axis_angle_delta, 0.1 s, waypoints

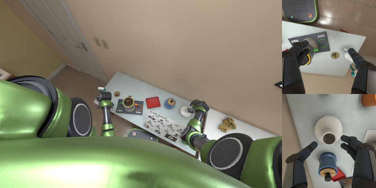R 511 -436 143, -3 1 -100, -99 13 3, 61, tips 0 -39 146, 12 39 147, -12 39 147. L 319 397 277, 0 0 -100, 15 99 0, 103, tips 0 60 146, 12 -60 147, -12 -60 147. Base. Camera 93 13 1116, 43 10 -90, 22 -97 0

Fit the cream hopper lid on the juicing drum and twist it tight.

right position: 0.0 0.0 -3.0; gripper: 5.5; thumb: 0.0 0.3 0.0; index: 0.0 -0.2 0.0; middle: 0.0 -0.2 0.0
left position: 0.0 0.0 0.0; rotation: -0.67 -0.09 0.74 0.6; gripper: 10.4; thumb: 0.0 0.0 0.0; index: 0.0 0.0 0.0; middle: 0.0 -0.1 0.0
base: 0.0 0.0 0.0
